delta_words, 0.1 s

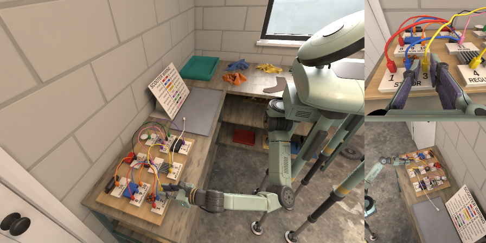R -121 749 404, -86 34 37, 40 0 92, 20. Base. Camera 812, -3 64 76, 100 5 0

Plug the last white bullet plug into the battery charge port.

R right 23 up 15 near 9 tipaway 0 B500500500
